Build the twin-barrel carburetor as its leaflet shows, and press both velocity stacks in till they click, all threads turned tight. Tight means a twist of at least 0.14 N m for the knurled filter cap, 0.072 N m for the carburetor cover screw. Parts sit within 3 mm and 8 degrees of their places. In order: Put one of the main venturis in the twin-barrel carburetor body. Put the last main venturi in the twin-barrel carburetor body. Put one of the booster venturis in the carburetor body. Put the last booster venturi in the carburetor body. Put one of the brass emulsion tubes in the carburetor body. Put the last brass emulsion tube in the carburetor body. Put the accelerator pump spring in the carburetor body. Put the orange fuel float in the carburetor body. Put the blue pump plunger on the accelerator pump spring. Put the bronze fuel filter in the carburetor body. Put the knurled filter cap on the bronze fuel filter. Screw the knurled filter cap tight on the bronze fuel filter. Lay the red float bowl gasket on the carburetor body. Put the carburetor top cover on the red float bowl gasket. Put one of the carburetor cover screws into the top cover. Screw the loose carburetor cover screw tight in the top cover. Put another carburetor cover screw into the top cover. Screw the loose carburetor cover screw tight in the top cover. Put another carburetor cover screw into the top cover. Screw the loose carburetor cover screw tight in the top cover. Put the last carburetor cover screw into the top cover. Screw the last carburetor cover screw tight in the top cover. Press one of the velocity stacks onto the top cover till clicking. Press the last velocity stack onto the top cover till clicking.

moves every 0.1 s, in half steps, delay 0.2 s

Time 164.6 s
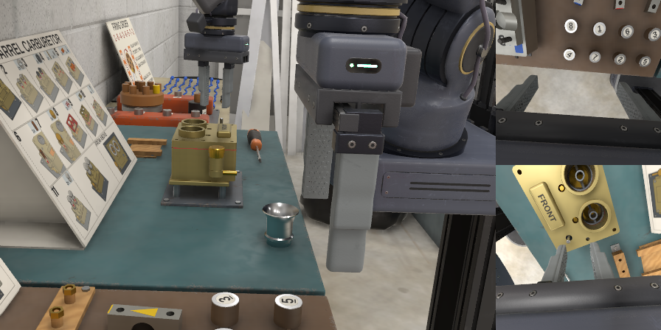C517 R485552506500600500406500535032e521436546 L516538333500600500497500600110e548436391

R470532590501528502500
R471534592501530502500
R472536590500530500500
R474536584500530500500
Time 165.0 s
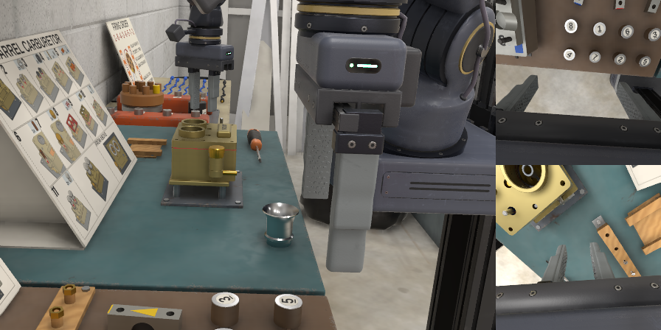C517 R478559527500600499417500555032e518439553 L516538333500600500497500600110e548436391

R475536580503530501500
R477534570503528501500
R482530562500528500500
R486526549500526500500
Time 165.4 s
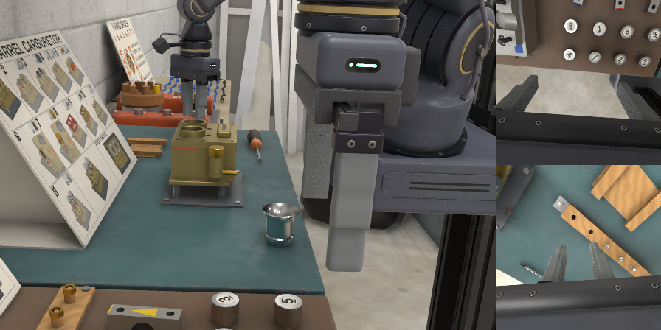C517 R472567545500600500431500573032e513444558 L516538334500600500497500600110e548436391

R488526540501524502500
R493520525501518502500
hold
hold
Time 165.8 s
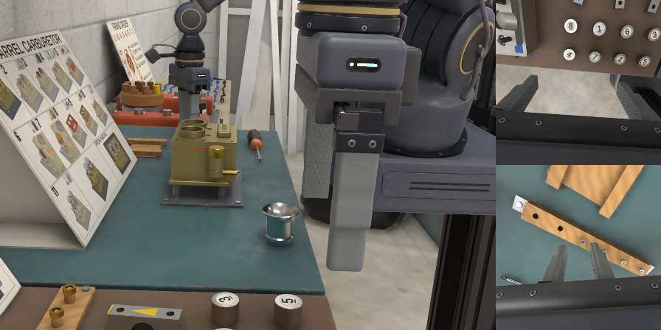C517 R469574555500600500446500584032e509448561 L516538334500600500497500600110e548436391

hold
R501498502
R501502502500500500489
R503514501
R503526501
